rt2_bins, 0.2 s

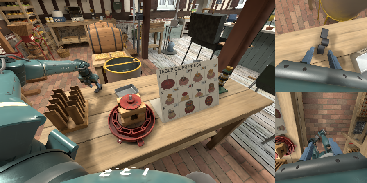R 297 -249 369, -1 -1 -100, -46 -89 1, 52. L 497 606 61, 31 12 -94, 40 -92 1, 46. Base. Head 29 40. Camera 104 41 531, 67 37 -64, 48 -88 0

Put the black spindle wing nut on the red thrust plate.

0 128 128 128 128 128 128 135 128 127 116 132 128 126 148 128 128 128 128 128
